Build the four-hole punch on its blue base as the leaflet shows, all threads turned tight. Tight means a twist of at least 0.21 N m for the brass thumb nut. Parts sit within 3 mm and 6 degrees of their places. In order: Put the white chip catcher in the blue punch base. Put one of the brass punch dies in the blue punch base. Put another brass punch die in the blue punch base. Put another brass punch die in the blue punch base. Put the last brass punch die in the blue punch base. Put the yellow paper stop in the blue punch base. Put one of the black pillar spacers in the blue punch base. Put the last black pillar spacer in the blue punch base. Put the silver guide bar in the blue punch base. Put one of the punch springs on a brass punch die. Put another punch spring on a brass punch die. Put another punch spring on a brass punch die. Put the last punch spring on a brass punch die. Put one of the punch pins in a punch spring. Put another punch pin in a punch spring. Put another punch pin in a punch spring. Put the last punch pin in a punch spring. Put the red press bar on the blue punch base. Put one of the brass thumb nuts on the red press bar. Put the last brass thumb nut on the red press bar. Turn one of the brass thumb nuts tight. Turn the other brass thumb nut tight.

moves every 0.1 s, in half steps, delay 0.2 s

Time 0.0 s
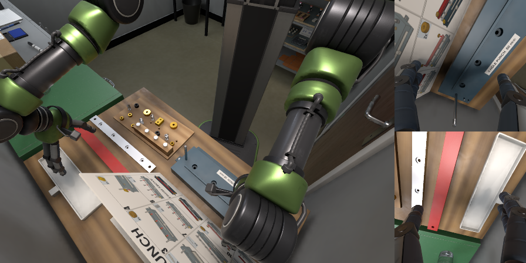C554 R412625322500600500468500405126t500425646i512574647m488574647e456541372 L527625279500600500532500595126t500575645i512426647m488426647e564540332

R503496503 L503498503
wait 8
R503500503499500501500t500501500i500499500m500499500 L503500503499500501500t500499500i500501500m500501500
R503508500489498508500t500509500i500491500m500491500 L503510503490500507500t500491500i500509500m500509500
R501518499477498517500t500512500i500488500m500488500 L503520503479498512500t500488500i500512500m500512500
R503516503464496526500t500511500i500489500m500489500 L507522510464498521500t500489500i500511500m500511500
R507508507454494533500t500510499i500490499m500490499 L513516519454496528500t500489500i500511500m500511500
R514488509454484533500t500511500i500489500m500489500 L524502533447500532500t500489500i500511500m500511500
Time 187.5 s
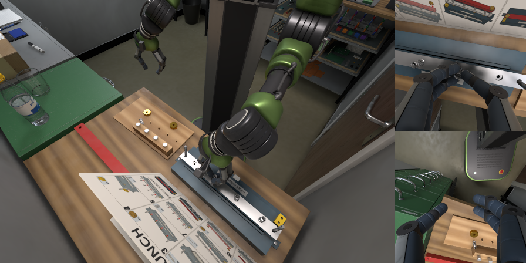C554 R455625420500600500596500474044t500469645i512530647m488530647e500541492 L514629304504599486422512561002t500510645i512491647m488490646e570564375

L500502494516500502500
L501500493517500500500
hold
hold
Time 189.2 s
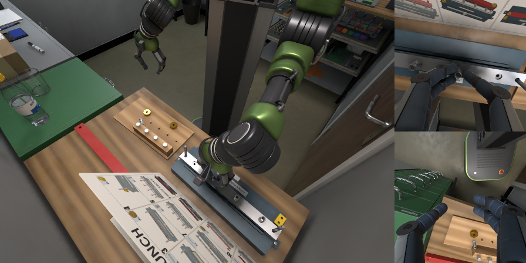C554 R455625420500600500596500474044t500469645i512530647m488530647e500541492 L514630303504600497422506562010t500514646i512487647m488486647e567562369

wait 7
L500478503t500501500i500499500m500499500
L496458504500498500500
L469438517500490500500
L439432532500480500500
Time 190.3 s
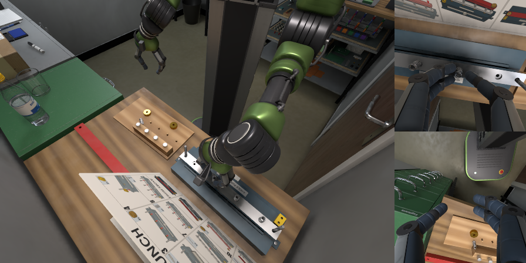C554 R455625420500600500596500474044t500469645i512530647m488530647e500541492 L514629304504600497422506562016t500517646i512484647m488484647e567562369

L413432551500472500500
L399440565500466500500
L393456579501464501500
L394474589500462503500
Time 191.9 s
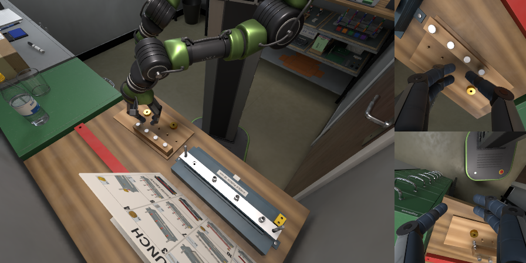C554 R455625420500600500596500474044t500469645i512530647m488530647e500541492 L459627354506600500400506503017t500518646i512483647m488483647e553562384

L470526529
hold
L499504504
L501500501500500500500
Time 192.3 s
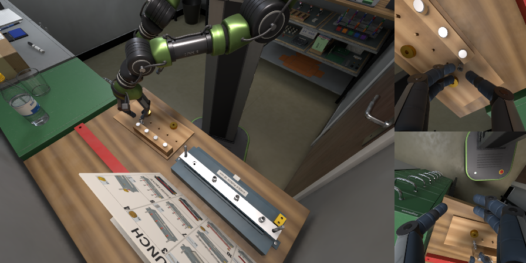C554 R454625420500600500596500474044t500469645i512530647m488530647e500541492 L448633364505600500400505493017t500518646i512483647m488483647e544558386

L501500501
hold
hold
L501516501
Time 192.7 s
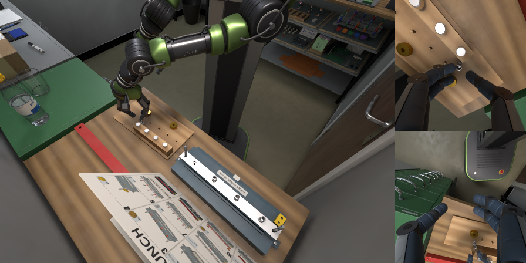C554 R455625420500600500596500474044t500469645i512530647m488530647e500541492 L447634365505600500400505492017t500518646i512483647m488483647e544558386

L503532500
L503540500
L503540500
L503528500
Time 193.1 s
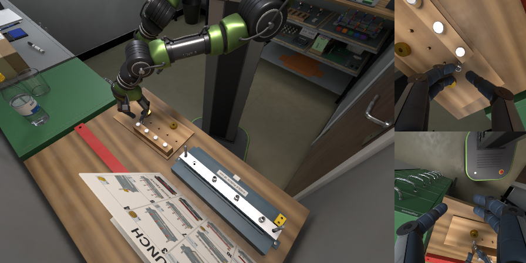C554 R455625420500600500596500474044t500469645i512530647m488530647e500541492 L447636365505600500400505492017t500518646i512483647m488483647e543558386

hold
hold
hold
hold
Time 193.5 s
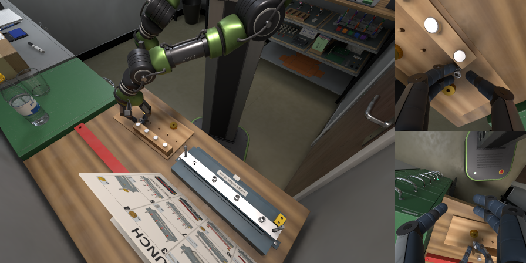C554 R455625420500600500596500474044t500469645i512530647m488530647e500541492 L447642365505600500400505492017t500518646i512483647m488483647e541557386

hold
hold
L503498500
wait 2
Lt500496500i500505500m500504500
Lt500495500i500506500m500505500
Lt500495500m500505500
Lt500495500i500506500m500505500
Lt500495500i500506500m500505500
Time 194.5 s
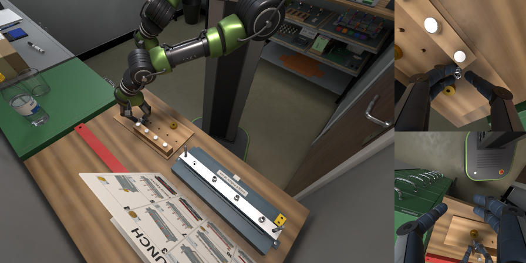C554 R455625420500600500596500474044t500469645i512530647m488530647e500541492 L447642365505600500400505492014t500516646i512485647m488484647e541557386

Lt500495500i500506500m500505500
Lt500499499i500502499m500501499
Lt500498498i500502498m500502498
L503498500
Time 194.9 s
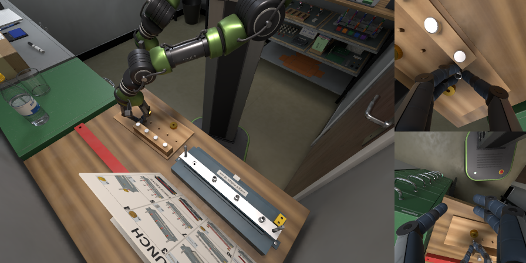C554 R455625420500600500596500474044t500469645i512530647m488530647e500541492 L447642365505600500400505492003t500511646i512491647m488489647e541557386

L503488500t500497499i500501499m500502499
L504478499
L507468496
L514460492
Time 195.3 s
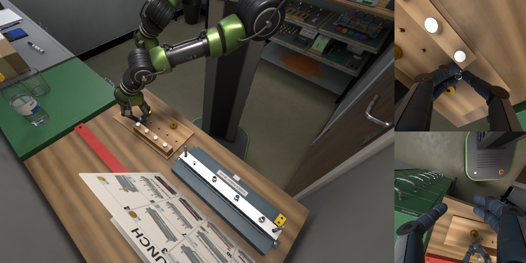C554 R455625420500600500596500474044t500469645i512530647m488530647e500541492 L447642365505600500400505492003t500511645i512492646m488490646e542557386

L536450474500498500500
L560440453500496500500
L579436432500494500500
L589434416
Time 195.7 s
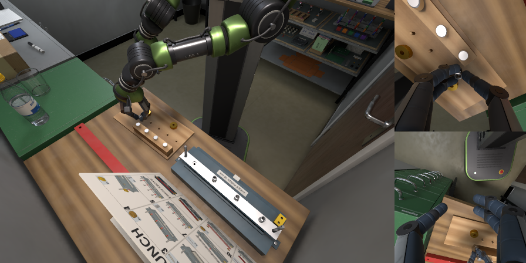C554 R455625420500600500596500474044t500469645i512530647m488530647e500541492 L449636363505600500400505492003t500511645i512492647m488490646e545559386

L590436406
L589438399
L586440396
L583442394
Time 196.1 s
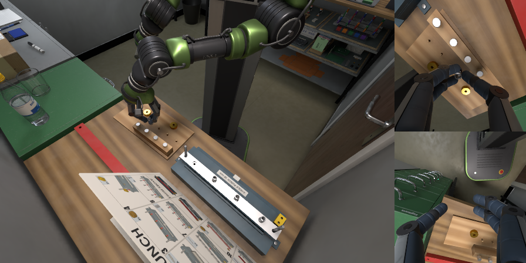C554 R455625420500600500596500474044t500469645i512530647m488530647e500541492 L462625351505600500401505490003t500511645i512492647m488490646e557563385

L583444394500504500500
L589450396
L599464404
L607486415
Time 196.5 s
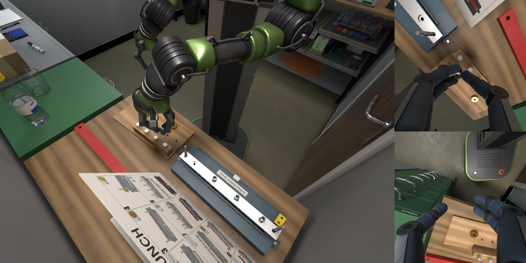C554 R455625420500600500596500474044t500469645i512530647m488530647e500541492 L476616333504600501401504490003t500511645i512492647m488490646e563564383

L603528436
L588566459500498497500
L561584480
L534578492
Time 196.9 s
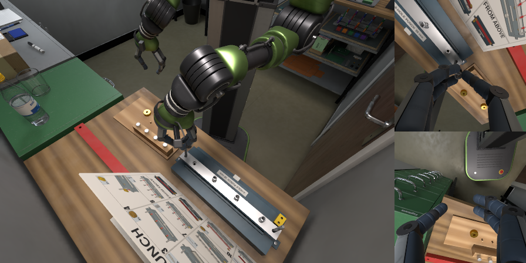C554 R455625420500600500596500474044t500469645i512530647m488530647e500541492 L492613319504600501400504491003t500511645i512492647m488490646e568565381

L516554499
hold
hold
hold
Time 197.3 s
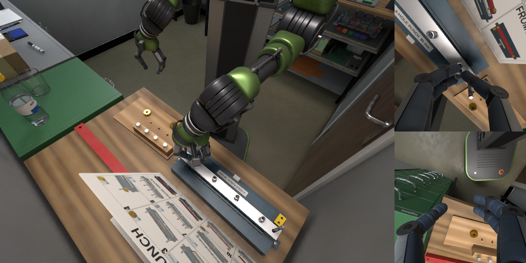C554 R455625420500600500596500474044t500469645i512530647m488530647e500541492 L500625316505600501401505491003t500511645i512492647m488490646e571565382

hold
L501504501490500501500
L500510503482500501500
L500512503479500501500
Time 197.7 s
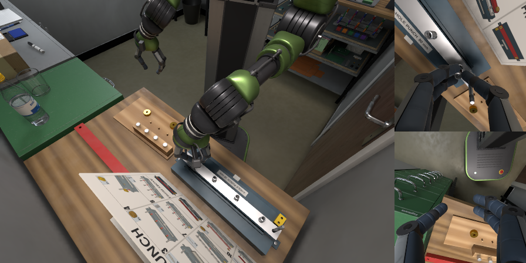C554 R455625420500600500596500474044t500469645i512530647m488530647e500541492 L500626316505600501401505490003t500511645i512492647m488490646e571565383

L500510506482500501500
L500508503
L500506503
L500504503
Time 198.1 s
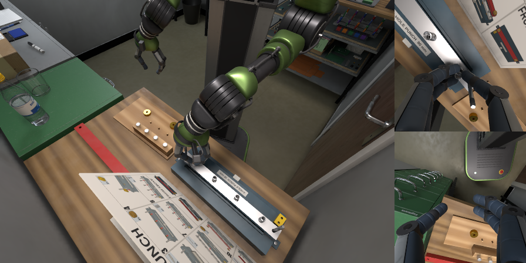C554 R455625420500600500596500474044t500469645i512530647m488530647e500541492 L500628316505599490401504490003t500511645i512492647m488490646e573566386

L501504504
L501502507
hold
L501500501506500500500
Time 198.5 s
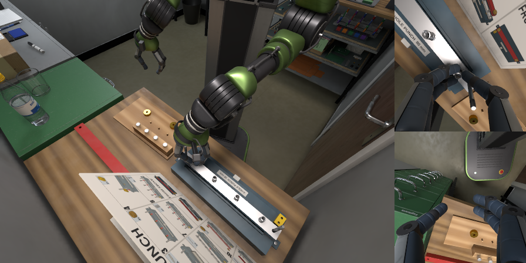C554 R455625420500600500596500474044t500469645i512530647m488530647e500541492 L500629316505599489401503490003t500511645i512492647m488490646e574566387

L501502496511500500500
L501502493516500502500
L501502493517500500500
L501500493513500502500
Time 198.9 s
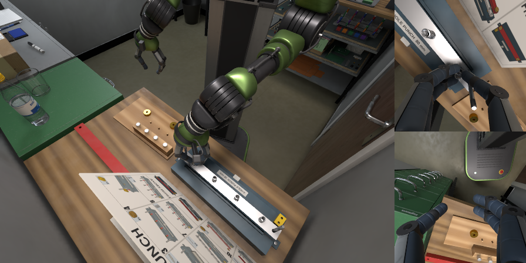C554 R455625420500600500596500474044t500469645i512530647m488530647e500541492 L500629317505600492401504490003t500511645i512492647m488490646e573566386

hold
hold
hold
hold
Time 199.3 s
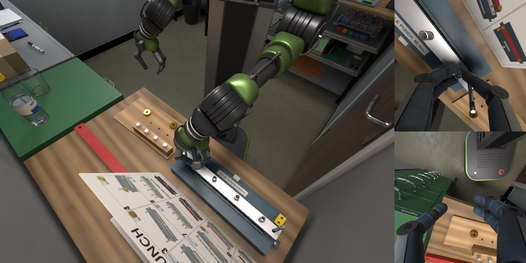C554 R455625420500600500596500474044t500469645i512530647m488530647e500541492 L500630316504600499401504490003t500511645i512492647m488490646e571565383

Lt500499500i500501500m500501500
Lt500500499i500501500m500501500
Lt500502500i500498500m500498500
Lt500503500i500497500m500497500
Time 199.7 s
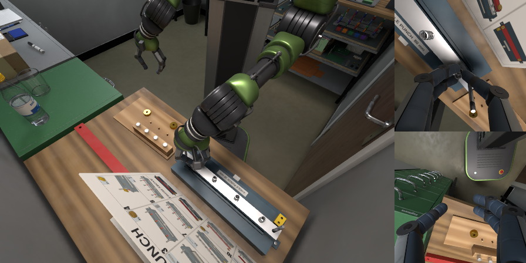C554 R455625420500600500596500474044t500469645i512530647m488530647e500541492 L500630316504600499401504490003t500511646i512491647m488489647e571565383

Lt500504500i500495500m500495500
Lt500505500i500494500m500495500
Lm500497500
Lt500502500
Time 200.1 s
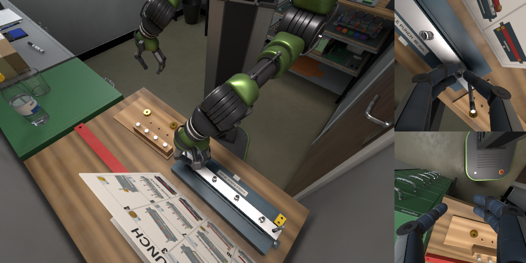C554 R455625420500600500596500474044t500469645i512530647m488530647e500541492 L500630316504600499401504490010t500514645i512488647m488486647e571565383

hold
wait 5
L500482500t500503500i500497500m500497500
L497462503
L484436507500506500500
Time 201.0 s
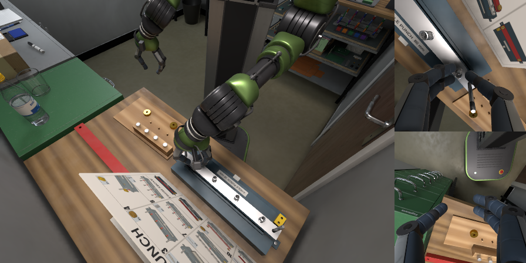C554 R455625420500600500596500474044t500469645i512530647m488530647e500541492 L500630316504600499401504490015t500517645i512484647m488484647e571565383

L466420517500512500500
L442424529500516503500
L422442543501516504500
L416484557501508504500
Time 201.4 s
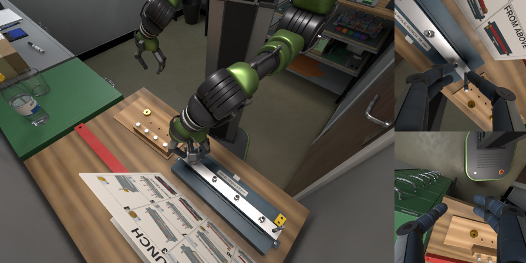C554 R455625420500600500596500474044t500469645i512530647m488530647e500541492 L496620317504600499400504494021t500520645i512481647m488481647e571565383

L416524565501496504500
L424556568501486504500
L436570566501482504500
L454568550501486504500
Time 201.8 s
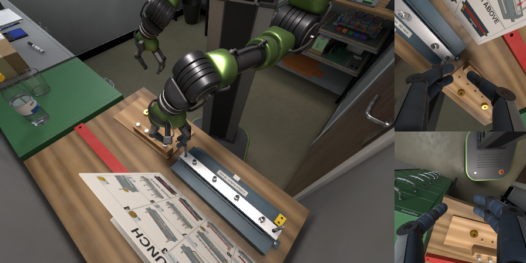C554 R455625420500600500596500474044t500469645i512530647m488530647e500541492 L483618326502600499400502497021t500520645i512481647m488481647e566564382

L473558532
L487538515500496503500
hold
hold
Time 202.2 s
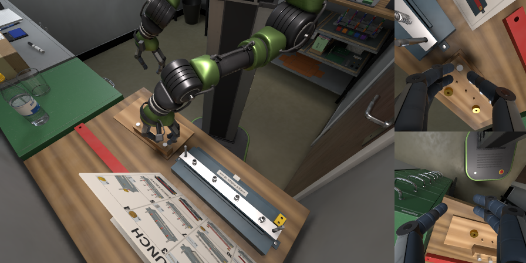C554 R455625420500600500596500474044t500469645i512530647m488530647e500541492 L475628334500600500401500490021t500520645i512481647m488481647e564564383

L501502501
hold
hold
L503514500
L503528500
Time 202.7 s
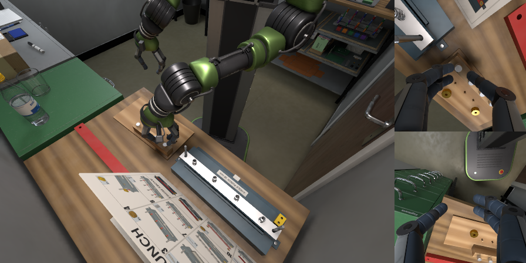C554 R455625420500600500596500474044t500469645i512530647m488530647e500541492 L475630334500600500401500489021t500520645i512481647m488481647e564564383

L503536500
L501534501
L500524500
hold
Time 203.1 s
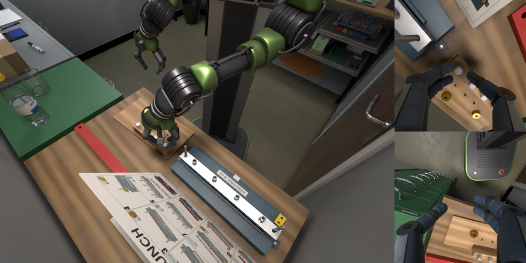C554 R455625420500600500596500474044t500469645i512530647m488530647e500541492 L475634334500600500401500489021t500520645i512481647m488481647e563564383

hold
hold
hold
Lt500496500i500505500m500504500
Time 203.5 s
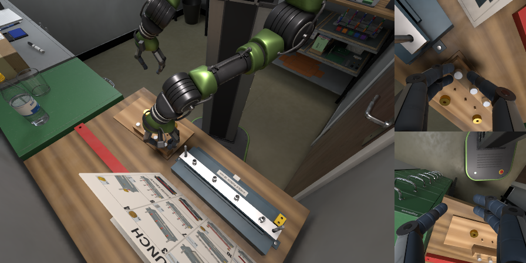C554 R455625420500600500596500474044t500469645i512530647m488530647e500541492 L475637334500600500401500489021t500520645i512481647m488481647e563564383

Lt500495500m500505500
Lt500495500i500506500m500505500
Lt500495500i500506500m500505500
Lt500495500i500506500m500505500
Lt500495500i500506500m500505500
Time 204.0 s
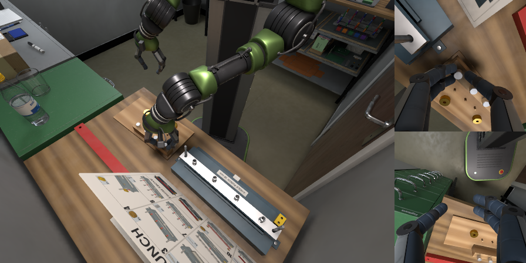C554 R455625420500600500596500474044t500469645i512530647m488530647e500541492 L475637334500600500401500489013t500516645i512486647m488485647e563564383

Lt500499499i500502499m500501499
Lt500496498i500503498m500503498
L501496501
L501482501t500495498i500504498m500504498
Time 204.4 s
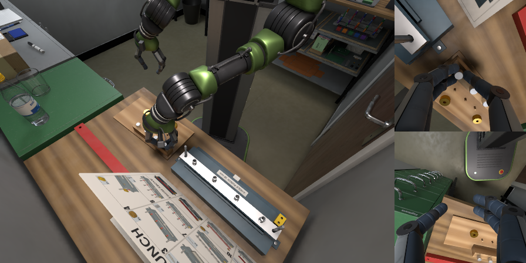C554 R455625420500600500596500474044t500469645i512530647m488530647e500541492 L475637334500600500401500489007t500513646i512490647m488488647e563564383

L501464501m500504499
L503450500i500503499
L506440497
L521432479500498500500
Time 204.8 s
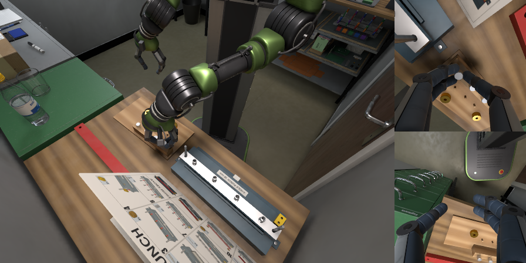C554 R455625420500600500596500474044t500469645i512530647m488530647e500541492 L475633334500600500401500489006t500512645i512490646m488488646e563564383

L542428457501496499500
L564426434501494499500
L579428420500494500500
L590434415500494500500
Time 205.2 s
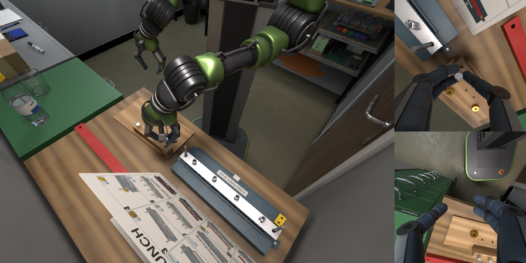C554 R455625420500600500596500474044t500469645i512530647m488530647e500541492 L478623330500600500401500488006t500512645i512490647m488488647e565565384

L600442414500492500500
L607454415499492499500
L611466416499490499500
L617480419499490499500
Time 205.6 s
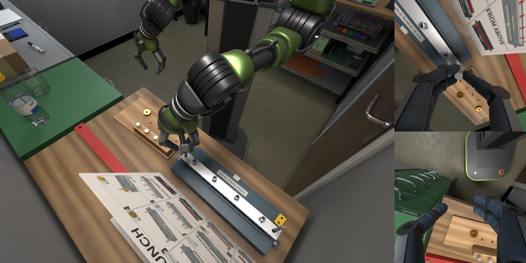C554 R455625420500600500596500474044t500469645i512530647m488530647e500541492 L493612316499600500401499484006t500512645i512490647m488488647e569565382

L620492422501488499500
L621504424501486499500
L620512422500484500500
L618518418499482499500
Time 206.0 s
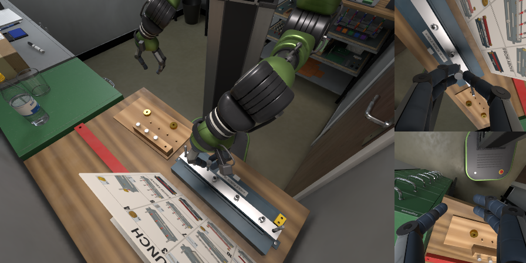C554 R455625420500600500596500474044t500469645i512530647m488530647e500541492 L512609303499600500402500478006t500512645i512490647m488488647e572565380

L616520415499480499500
L611518411499478499500
L603516411499478499500
L582518423499482499500
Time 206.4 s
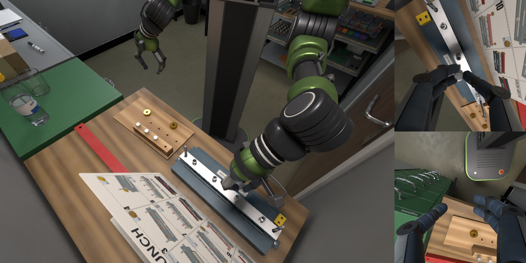C554 R455625420500600500596500474044t500469645i512530647m488530647e500541492 L528612291499600500405500470006t500512645i512490647m488488647e575565377

L559518443499486499500
L534514466
hold
hold
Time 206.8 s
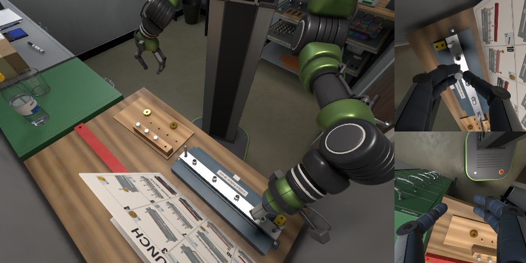C554 R455625420500600500596500474044t500469645i512530647m488530647e500541492 L544615277500600500409500459006t500512645i512490647m488488647e577563369

hold
hold
hold
hold
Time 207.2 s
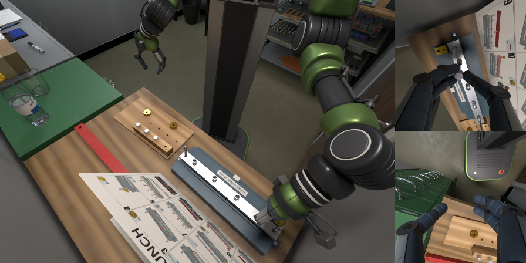C554 R455625420500600500596500474044t500469645i512530647m488530647e500541492 L545616276500600500409500458006t500512645i512490647m488488647e577563368

L497498503
hold
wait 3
L501504501503500500500
L500510500504500499500
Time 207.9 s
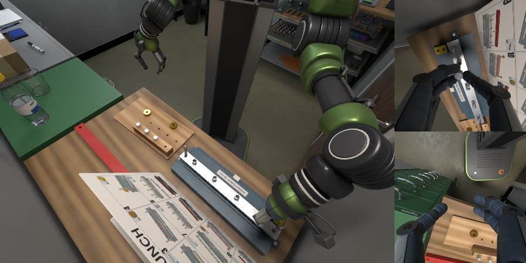C554 R455625420500600500596500474044t500469645i512530647m488530647e500541492 L544616276500600500409500458006t500512645i512490647m488488647e577563368

L500516500504500499500
L500520500
L501526501
L501532501
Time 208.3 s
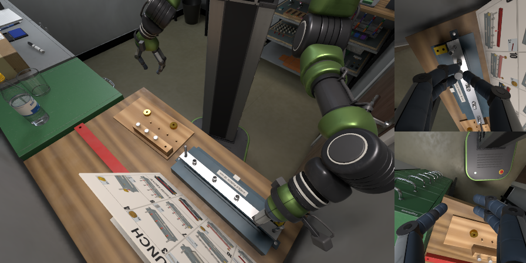C554 R455625420500600500596500474044t500469645i512530647m488530647e500541492 L544618276501600502409501458006t500512645i512490647m488488647e577562367

L501536501
L500534503
L500530503500498500500
L500524503
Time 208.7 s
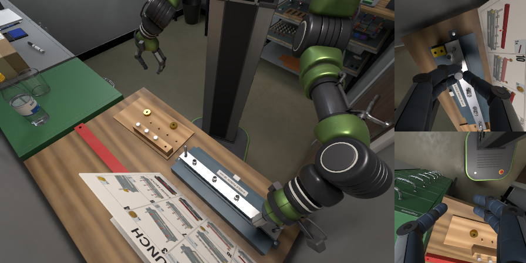C554 R455625420500600500596500474044t500469645i512530647m488530647e500541492 L544623276501600502409502458006t500512645i512490647m488488647e576562366

hold
L501506501500500500500
hold
hold
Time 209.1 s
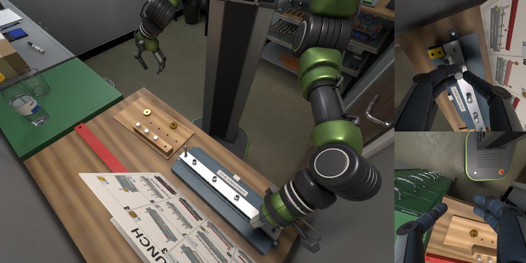C554 R455625420500600500596500474044t500469645i512530647m488530647e500541492 L544627276501600502409502457006t500512645i512490647m488488647e576562366

hold
Lt500498499i500501499m500503499
Lt500499500i500501500m500501500
Lt500502500i500498500m500498500
Lt500503500i500497500m500497500
Lt500504500i500496500m500496500
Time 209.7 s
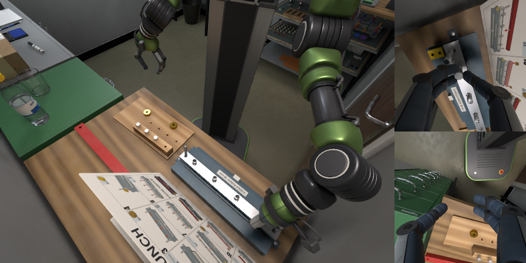C554 R455625420500600500596500474044t500469645i512530647m488530647e500541492 L545627276501600502409502458006t500513645i512490646m488488647e576562366

Lt500506500i500492500m500494500
Li500494500
Lm500497500
Li500498500
